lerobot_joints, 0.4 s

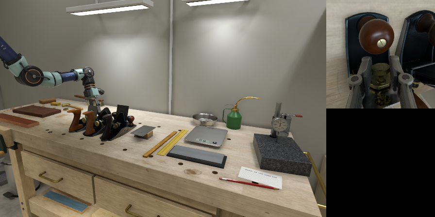R joints 10 27 68 -24 -98 163, 457 -174 67, -14 -39 -91, 11 -92 38, 25. Torso joints 531. Base. Camera -392 -1028 391, 87 42 -26, 44 -90 1
{"j1.pos": 9.7, "j2.pos": 26.7, "j3.pos": 67.6, "j4.pos": -24.3, "j5.pos": -98.2, "j6.pos": 162.9, "grip.pos": 26, "t1.pos": 530.8, "forward.pos": 0.0, "left.pos": 0.0, "turn_left.pos": 0.0}

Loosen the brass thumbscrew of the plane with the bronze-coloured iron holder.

{"j1.pos": 15.2, "j2.pos": 29.6, "j3.pos": 65.7, "j4.pos": -12.8, "j5.pos": -100.9, "j6.pos": 160.6, "grip.pos": 10, "t1.pos": 530.8, "forward.pos": 0.0, "left.pos": 0.0, "turn_left.pos": 0.0}
